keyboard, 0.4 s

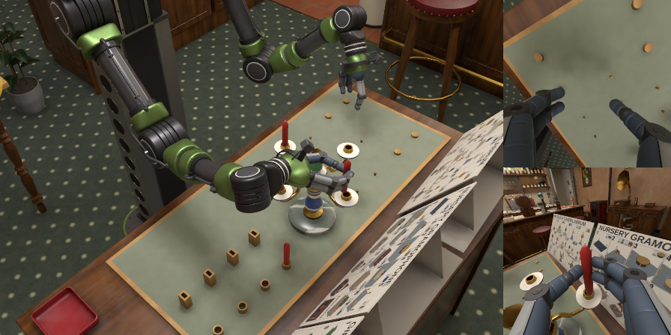R 168 819 765, 94 31 14, 15 0 -99, 9, tips 0 -13 145, 12 13 147, -12 13 146. L 264 967 1216, 0 100 0, 27 0 -96, 65, tips 0 41 145, 12 -40 146, -12 -40 147. Base. Camera 1112, -3 72 69, 100 4 0

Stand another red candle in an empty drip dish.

R> d4 f2 w2 q1 x9
